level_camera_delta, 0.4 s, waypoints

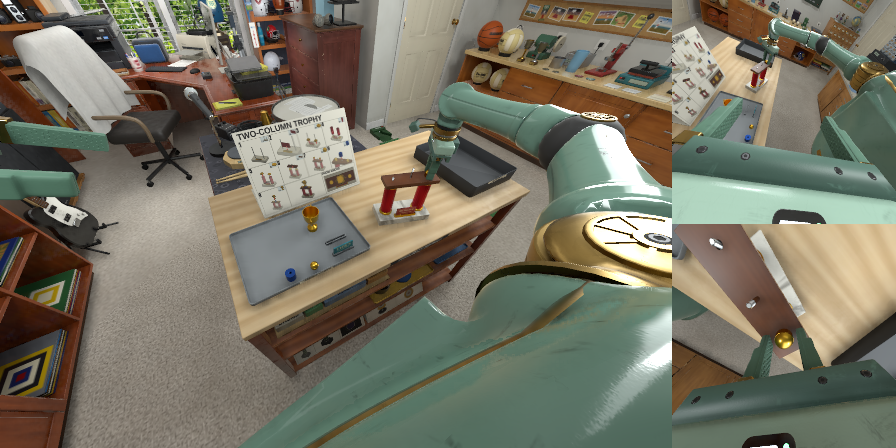R 300 434 597, -1 100 0, 16 0 99, 34. L -268 132 203, 85 37 39, 47 -15 -87, 110. Camera 619, 0 76 65, 100 0 0

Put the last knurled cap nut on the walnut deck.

R500489499 L500500500
